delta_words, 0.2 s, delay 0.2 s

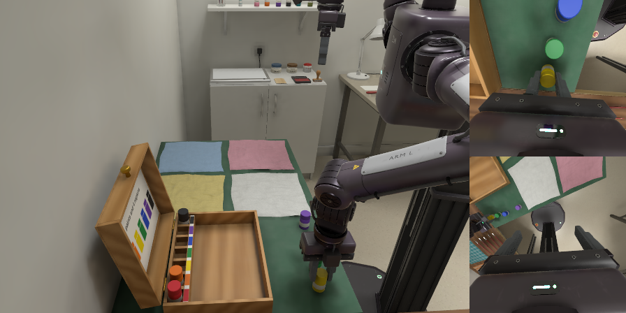R 254 214 955, 0 100 0, 25 0 97, 110. L 209 632 533, 0 100 1, 100 0 5, 29. Base. Camera 681, 0 50 87, 100 -1 0

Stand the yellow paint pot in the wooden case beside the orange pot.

R right 1 tipaway 0 L left 5 up 57 close 4 B500500500
